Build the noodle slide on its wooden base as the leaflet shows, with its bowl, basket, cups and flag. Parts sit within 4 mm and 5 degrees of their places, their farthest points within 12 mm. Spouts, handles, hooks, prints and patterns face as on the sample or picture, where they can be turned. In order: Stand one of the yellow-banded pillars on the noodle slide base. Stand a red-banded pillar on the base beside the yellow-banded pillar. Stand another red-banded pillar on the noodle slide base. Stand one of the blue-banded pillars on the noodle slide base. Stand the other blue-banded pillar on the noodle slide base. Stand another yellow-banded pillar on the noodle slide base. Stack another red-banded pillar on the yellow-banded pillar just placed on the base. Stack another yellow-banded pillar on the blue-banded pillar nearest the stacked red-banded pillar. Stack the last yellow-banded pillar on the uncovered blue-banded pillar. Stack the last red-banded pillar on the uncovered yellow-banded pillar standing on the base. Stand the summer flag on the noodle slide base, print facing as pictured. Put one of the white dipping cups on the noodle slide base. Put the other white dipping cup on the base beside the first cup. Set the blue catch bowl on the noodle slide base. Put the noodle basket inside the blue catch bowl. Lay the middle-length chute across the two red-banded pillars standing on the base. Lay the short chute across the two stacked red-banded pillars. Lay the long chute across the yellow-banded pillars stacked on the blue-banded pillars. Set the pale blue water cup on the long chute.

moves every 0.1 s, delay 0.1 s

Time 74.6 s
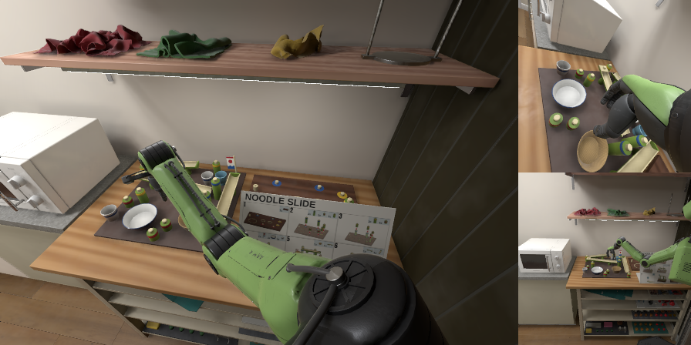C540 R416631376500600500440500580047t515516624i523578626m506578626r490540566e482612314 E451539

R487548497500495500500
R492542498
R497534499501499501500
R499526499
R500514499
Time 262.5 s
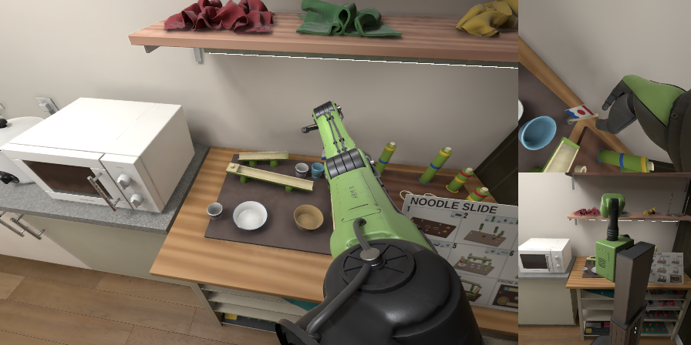C546 R574640429544590493515500599013t515527624i515566625m506544574r490540566e549589335 E460545

R500512500500498500500
R500509500
hold
R500501500
hold
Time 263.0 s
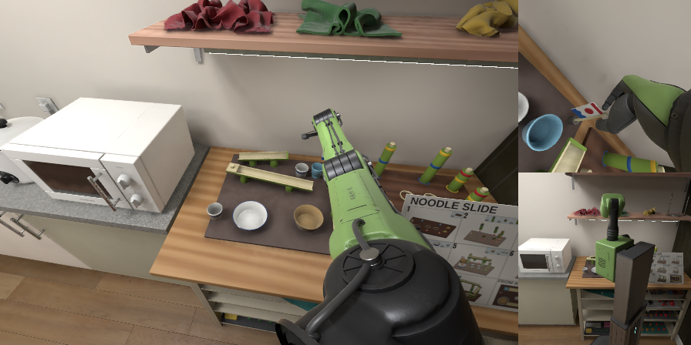C546 R574644429544590494513500599013t515527624i515566625m506544574r490540566e548589335 E460545

hold
R499500500t500506500i500497501
R499500500500499500500
Rt500506500i500496500
Rt500505500i501493500
R500500499500500500500t500504500
Rt500505500i501494500
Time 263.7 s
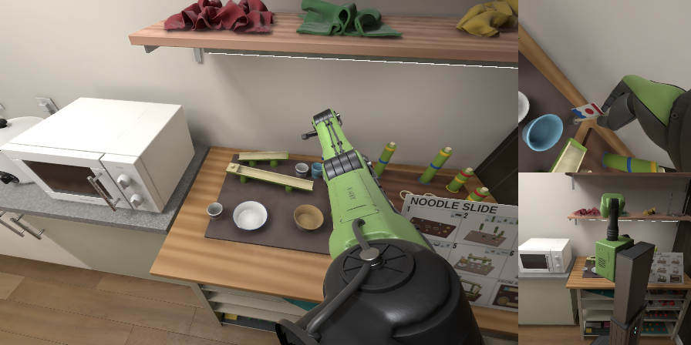C546 R574644429544590494513500599002t515535625i516560626m506544574r490540566e548589335 E460545

Rt500505500i501494500
Rt499505500i500494500
Rt500503498i500495498m500500499
Rt501503498i501496497m500500497r500501498
Ri501497498r500500497
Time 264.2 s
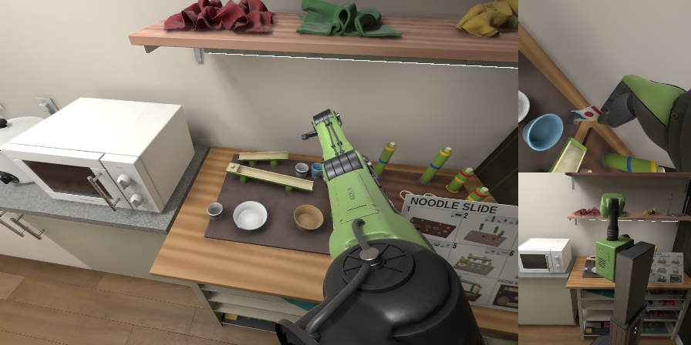C546 R574644429544589494513500599000t514537625i516554626m506544574r490540566e548589335 E460545

Ri500499498m500500497
Rm500500498r500501498
hold
hold
hold
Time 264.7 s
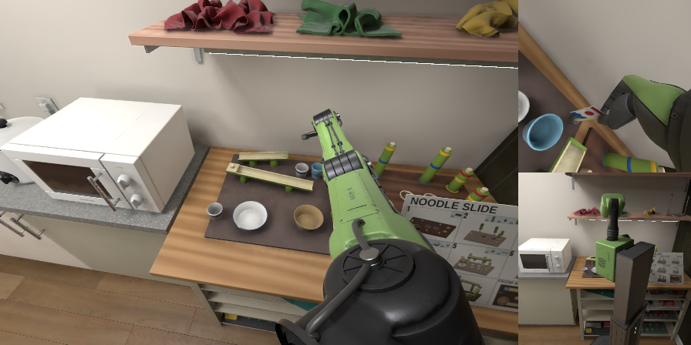C546 R574644429544589494513500599000t515537624i516556625m506544570r490541562e548589335 E460545

hold
R500496500
R500492500500501500500
R499488501
R499486501500501500500
R499485501500501500500
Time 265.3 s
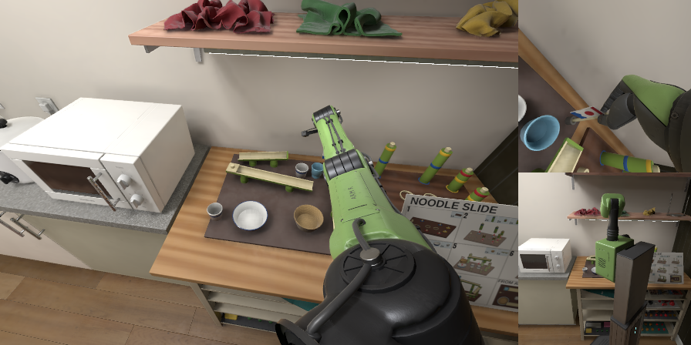C546 R574640430544590494514500599000t515537624i516556625m506544570r490541562e549589335 E460545

R499486500500501500500
R499491500
hold
hold
hold
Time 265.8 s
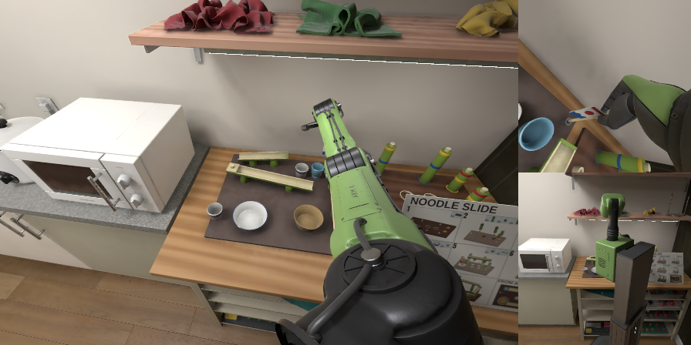C546 R574635430544589493515500599000t515537624i516556625m506544570r490541562e549588336 E460545

R500493499500501500500
R501486498500502500500
R505486495501505499500
R510491491503507498500
R514499491507505495500
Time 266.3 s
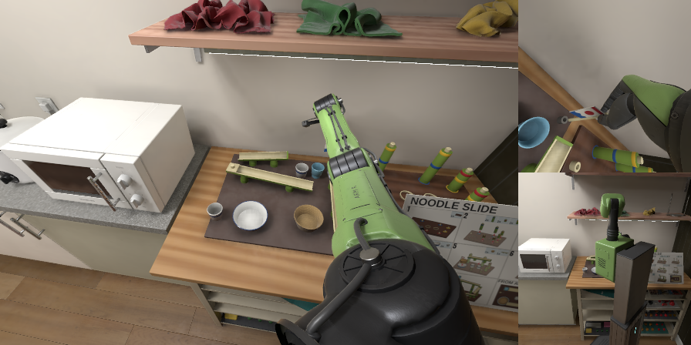C546 R575631428544589492520499598000t515537624i516556625m506544570r490541562e551588335 E460545

R515506492511502493500
R514509494513497492500
R513508496513492492500
R511507497512488493500
R510505497511486494500
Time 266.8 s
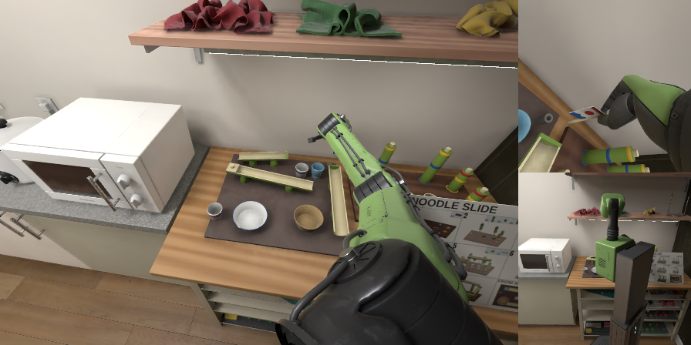C546 R584634426556581517511473596000t515537624i516556625m506544570r490541562e570596322 E460545

R509504497508485495500
R508504497506484495500
R508504497504483496500
R508502497502482496500
R507502496500482496500
